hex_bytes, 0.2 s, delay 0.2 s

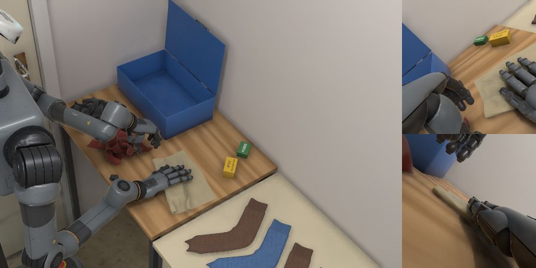R -22 1483 1212, 39 88 28, 75 -48 46, 29, tips 58 103 74, 33 143 96, 6 153 102, -22 144 97. L -93 1360 1298, 0 100 0, -81 0 -59, 46, tips 17 -15 123, 26 -78 125, 6 -78 125, -15 -78 121. Base. Camera 2242, 5 70 71, 100 -7 0

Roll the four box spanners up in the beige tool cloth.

8037AE7DB800800800B4680080080080080080080080080080080080080080080080080080084A800800800800800800800800800800800800800800800
